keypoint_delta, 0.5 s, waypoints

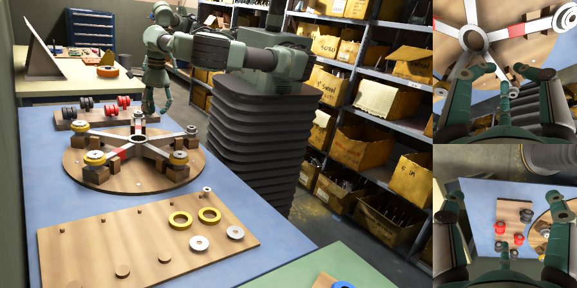R -226 302 1420, 0 100 0, 10 0 -99, 142, tips 0 -82 147, 71 41 147, -71 41 147. L -177 367 1021, 0 100 0, -51 -1 86, 35, tips 0 26 147, 22 -13 147, -22 -13 146. Base. Camera 523, 5 42 91, 99 -12 0

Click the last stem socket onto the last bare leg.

R501500500499500500499500500 L625507325498500504503500496t500500500i500500500m500500500 B500500500
